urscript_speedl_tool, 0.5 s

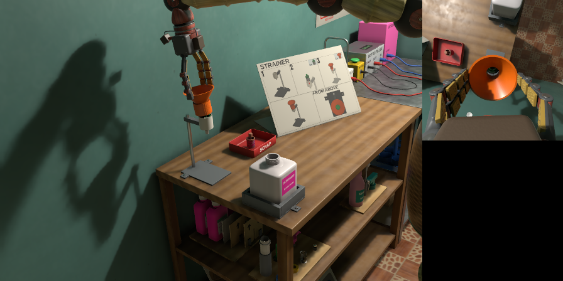R -77 445 1260, 12 99 -3, -47 3 -88, 97. Base. Camera 761, -4 45 89, 100 9 0

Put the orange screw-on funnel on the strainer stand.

speedl(in_tool([0.013, -0.003, 0.020, -0.02, -0.04, 0.00]), a=5)
rq_move(81)
set_base([0.000, 0.000, 0.000])
